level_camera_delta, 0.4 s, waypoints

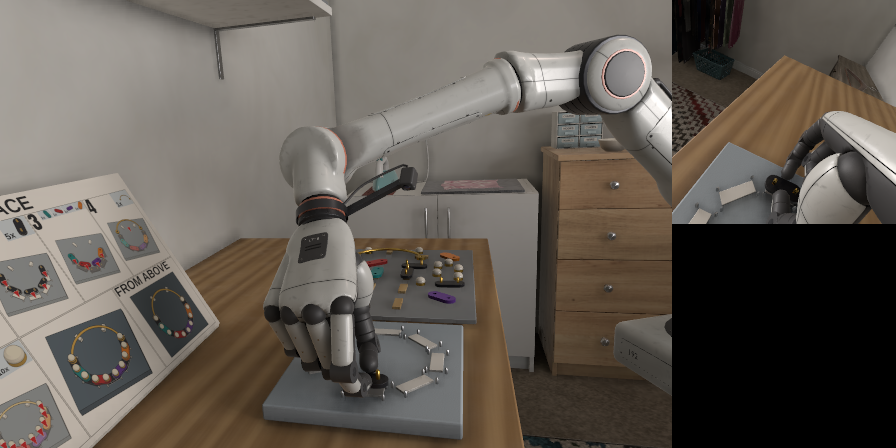R 15 300 506, 22 97 -7, -27 -1 -96, 7, tips 25 46 154, 26 85 157, 9 63 90, -15 60 80, -31 59 72. Base. Camera 334, -1 22 98, 100 6 0

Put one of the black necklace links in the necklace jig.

R500507500500500500493t501507497i501493497m500500500r500500500l501499500 B500500500
